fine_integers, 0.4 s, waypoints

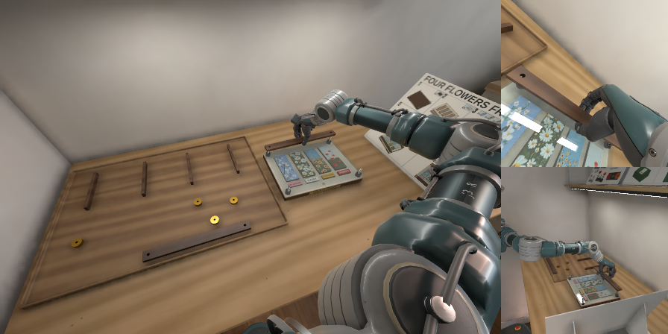R 477 -590 72, -3 -7 -100, 94 -34 0, 23, tips 15 27 125, 23 65 125, 7 65 125, -10 43 56, -22 42 51. Base. Head -38 46. Camera 115 -56 558, 55 -42 -72, -61 -79 0
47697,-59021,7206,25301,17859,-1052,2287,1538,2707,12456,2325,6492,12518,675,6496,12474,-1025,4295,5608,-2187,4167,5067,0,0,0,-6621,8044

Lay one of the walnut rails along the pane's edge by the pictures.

47706,-59021,7221,25586,17395,-1109,790,1562,4532,11948,2240,5740,12315,615,5507,12084,-1060,4245,5573,-2148,4166,5060,-12,-29,-3,-6615,8045
